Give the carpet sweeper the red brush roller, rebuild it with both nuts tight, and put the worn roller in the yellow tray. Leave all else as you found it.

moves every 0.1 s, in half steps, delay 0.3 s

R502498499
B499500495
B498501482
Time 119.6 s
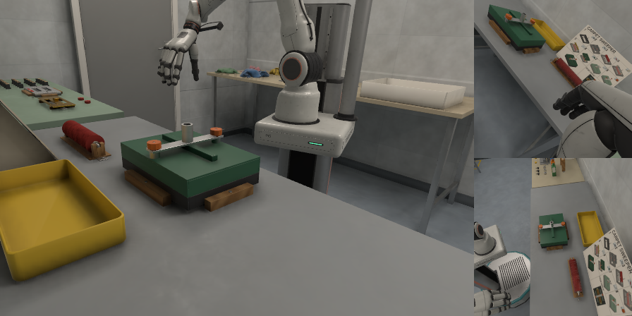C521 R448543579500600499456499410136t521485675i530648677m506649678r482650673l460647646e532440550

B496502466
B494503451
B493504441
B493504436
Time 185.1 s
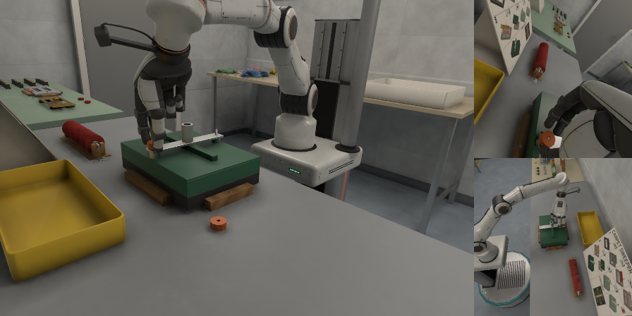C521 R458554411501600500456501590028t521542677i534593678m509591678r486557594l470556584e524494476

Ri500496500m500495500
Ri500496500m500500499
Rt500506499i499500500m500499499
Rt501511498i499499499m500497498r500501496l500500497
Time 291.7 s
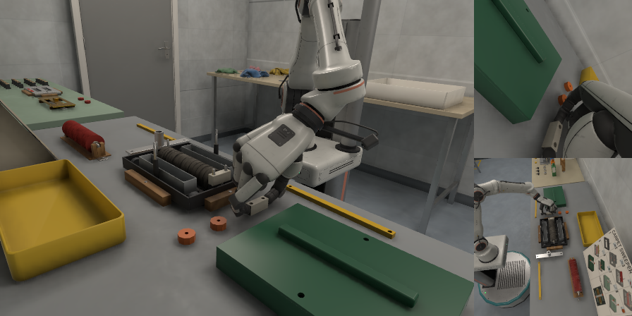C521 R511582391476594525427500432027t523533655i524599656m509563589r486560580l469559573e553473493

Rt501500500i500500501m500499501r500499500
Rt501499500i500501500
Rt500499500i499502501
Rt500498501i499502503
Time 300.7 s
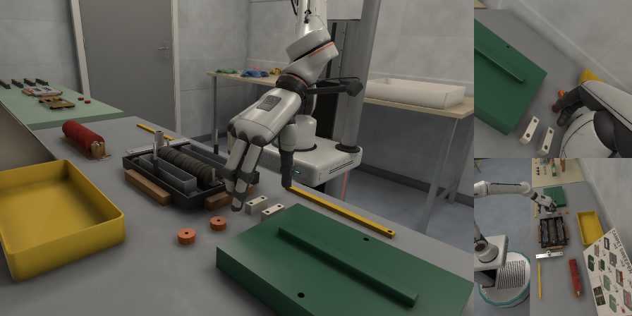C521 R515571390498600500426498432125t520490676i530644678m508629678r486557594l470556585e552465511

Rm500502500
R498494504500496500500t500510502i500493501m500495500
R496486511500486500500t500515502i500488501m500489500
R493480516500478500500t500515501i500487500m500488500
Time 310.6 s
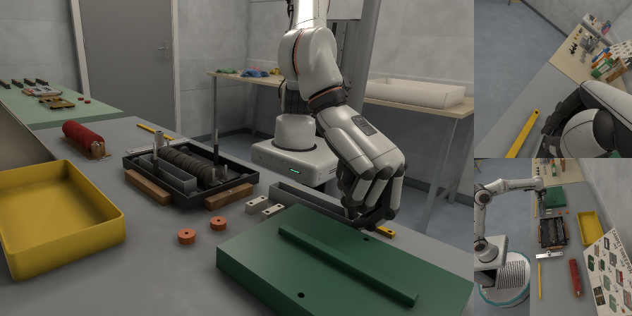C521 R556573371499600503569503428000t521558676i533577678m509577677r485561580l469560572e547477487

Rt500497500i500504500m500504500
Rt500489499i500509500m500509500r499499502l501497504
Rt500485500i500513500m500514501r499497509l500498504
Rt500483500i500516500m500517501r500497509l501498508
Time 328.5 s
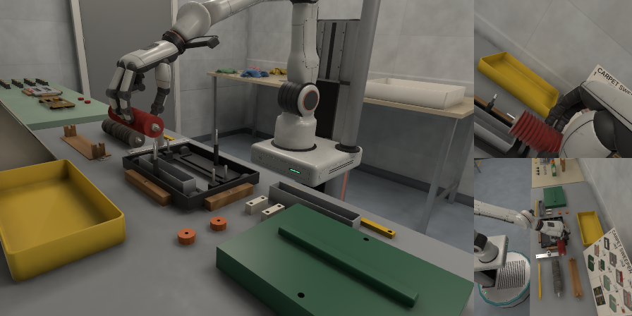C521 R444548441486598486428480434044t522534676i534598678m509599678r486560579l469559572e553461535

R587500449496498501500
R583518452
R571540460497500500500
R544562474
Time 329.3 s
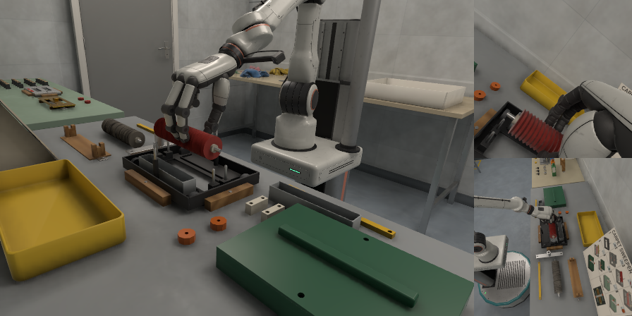C521 R478555422482597484429476434044t522534676i534598678m509599678r486560579l469559572e558461540

hold
hold
hold
R501498502
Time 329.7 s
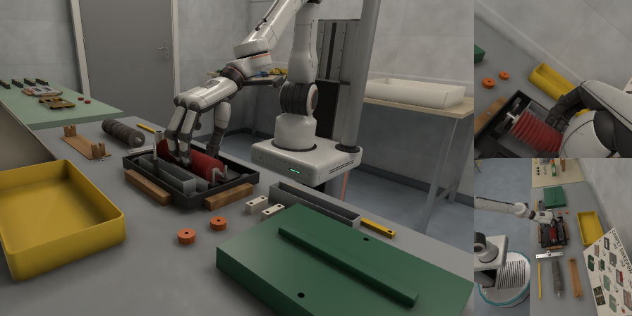C521 R478566421483597483429476434044t522533676i534598678m509599678r486560579l469559572e555461536

hold
R500500500
R502506499501500502500
R502512499
R503516500
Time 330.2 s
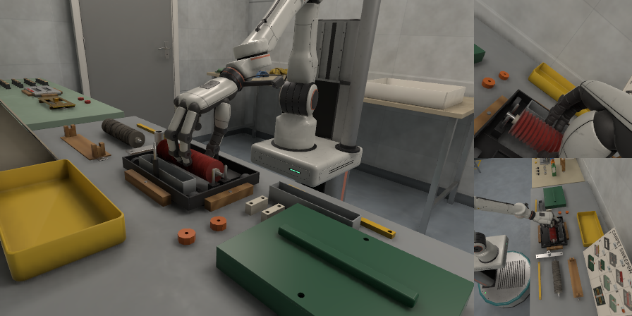C521 R478566421483597483429476434044t522533676i534598678m509599678r486560579l469559572e556461536

R501516502
R498516501
R498512501
hold
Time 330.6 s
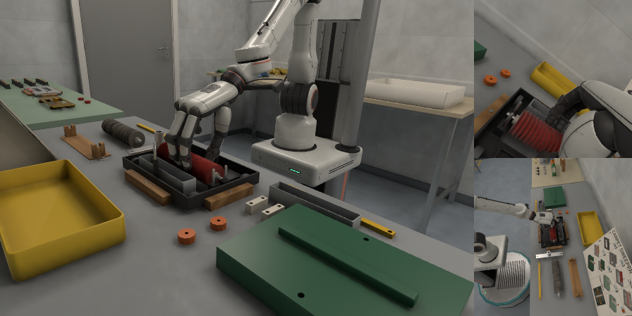C521 R479569421482597484429476434044t522533676i534598678m509599678r486560579l469559572e555461534

hold
R500504503t502530492i498485496m500487495
Rt501511498i499494499m500495499
Rt500499500i500501500m500501500
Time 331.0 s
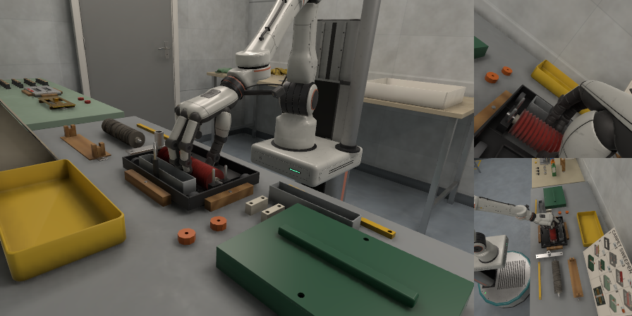C521 R478571421482597483429475434043t522533676i534598678m509598677r486560579l469559572e554461533

Ri500501500
Rt500498500i500501500m500502500
Rt500497500i500502500m500503500
Rt500496500i500502500m500504500
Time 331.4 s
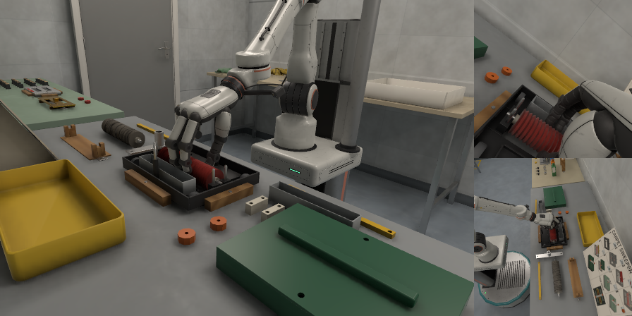C521 R478571421482597483429475434046t522533676i534600678m509599678r486560579l469559572e554461533

Rt500495500
R501502502t500494501m500504501
R501492502t500493501m500504501
R501480504m500505501
R502466506t500494501
R503456503t500499500m500499500r501499502l500499502
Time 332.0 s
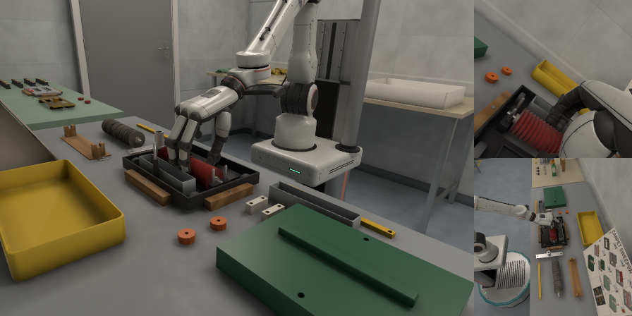C521 R478571421482597483429475434048t522532676i534603678m509601677r486560579l469559572e554461533

R506448498t500503500r501496505l501496504
R513442494r500498508l500497507
R528466484t499503500r500499506l500499505
R542496473r499499503l501500503
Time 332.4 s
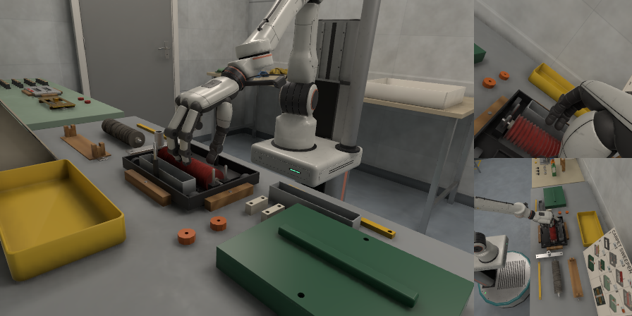C521 R479565421482597483429475434057t522525677i534603678m509605678r486560580l469559572e556461537

R532510479r499500503l501500502
Rr499500503l501500502
Rr500500503l500500502
Rr500500503l500500502
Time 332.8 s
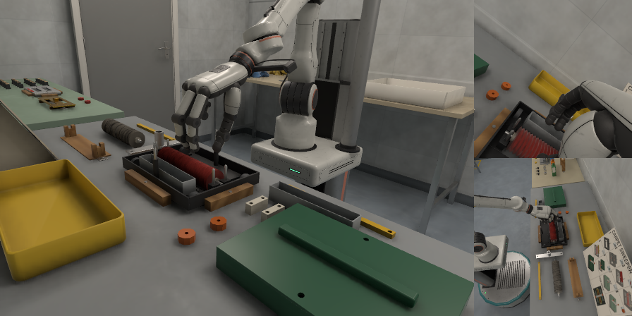C521 R485558418482597484429476434053t521529677i534603678m509603678r487557588l469556579e557461539

Rr500500503l500500503
hold
hold
R498500501
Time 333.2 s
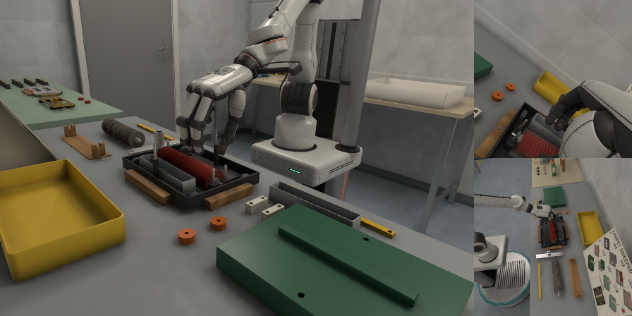C521 R486558417482597484429476434053t521529677i534603678m509603678r486557591l469556582e557461539

hold
hold
hold
R520492489502488499500t500506500i500495500m500495500
R539486475503474497500t500512500i500489500m500490500
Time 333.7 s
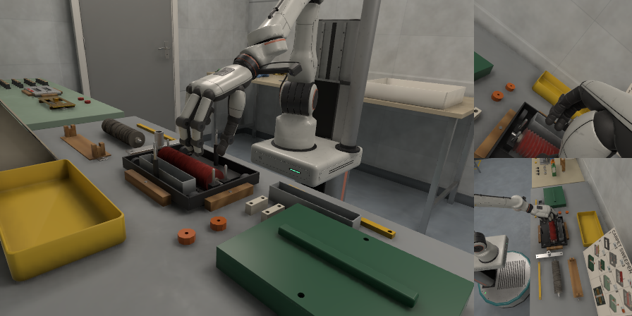C521 R486558417482597484429476434053t521529677i534603678m509603678r486557593l469556584e557461539

R547482469503468497500t500513500i500488500m500488500
R545488470503468497500t500512500i500488500m500488500
R541494471503470497500t500504500i500494500m500495500
R543496470503470495500t500504500i500496500m500496500
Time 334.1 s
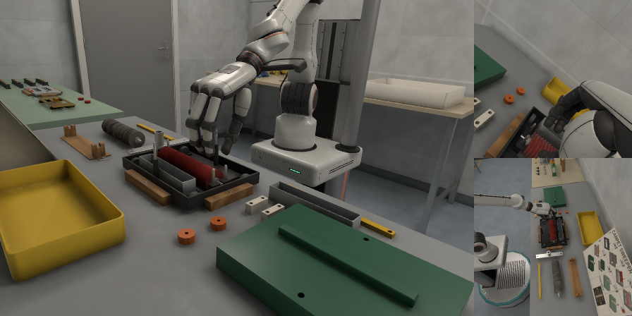C521 R492557413485598483438478425036t521538677i534595678m509596678r486557593l469556584e557461539

R544498472503470495500t501508498i499496499m500496499r500500499
R547498469502470496500t500502500i500499500m500498500r500500501
R549500468502468496500
R553500464503464495500r500500501
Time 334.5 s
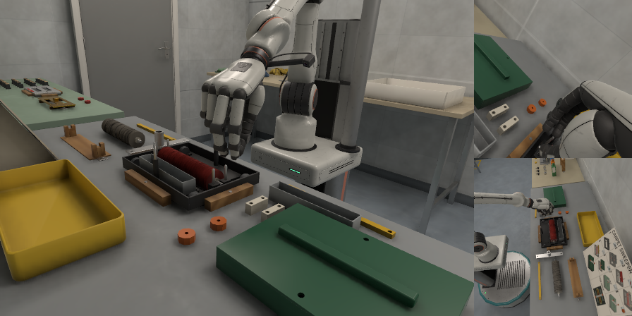C521 R502556407491598484456482412019t521546677i534586678m509587678r486557593l469556584e557461537

R561502460505460496500i500501500
R567500455505456496500
R571500451505452496500
R574502449506450498500
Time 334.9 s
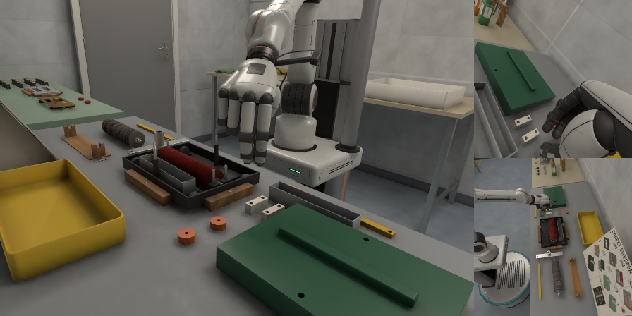C521 R515556398497599487484486402017t521547677i534585678m509585678r486557594l469556584e554462530

R576502450506450498500
R576502450506452498500
R576500450506452498500
R576502450506450498500
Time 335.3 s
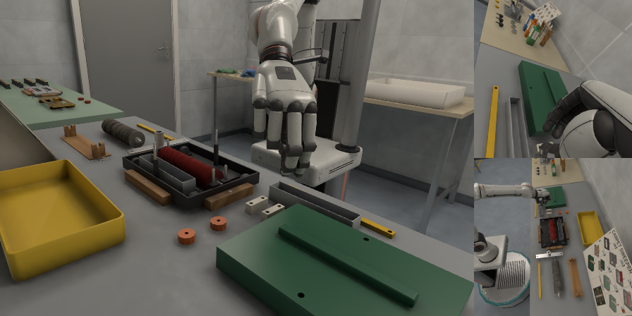C521 R529557388500600491516491402017t521547677i534586678m509586678r486557594l469556584e551463521

R576506450506450501500
R570514455504454502500
R553528467503466500500
R532532482502480499500
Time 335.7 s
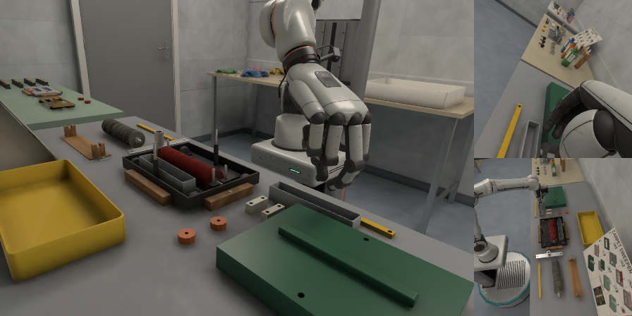C521 R548558376501600498555498416017t521547677i534586678m509586678r486557594l469556584e547470501

R513520494
hold
hold
hold
